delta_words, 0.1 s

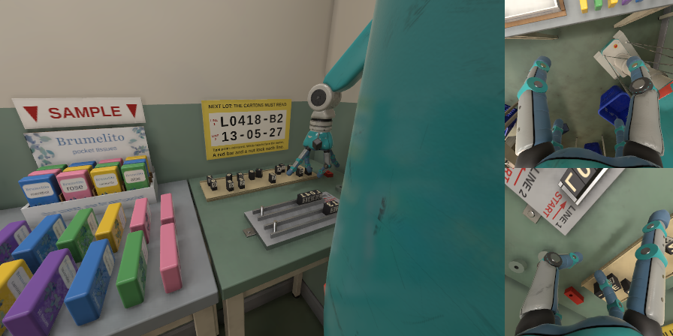R 192 228 541, 0 100 -1, -40 1 92, 28, tips 0 -21 123, 94 0 111, 0 21 123, -91 0 113. L -351 -61 -95, 0 100 0, 50 0 86, 126, tips 0 73 123, 73 0 123, 0 -73 123, -73 0 123. Base. Head -60 22. Camera 285, 0 37 93, 100 0 0

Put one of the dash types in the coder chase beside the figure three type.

R right 4 away 53 tipaway 0 open 1t500500500i503500497m500500500r496500496 L right 0 tipaway 0 B500500500
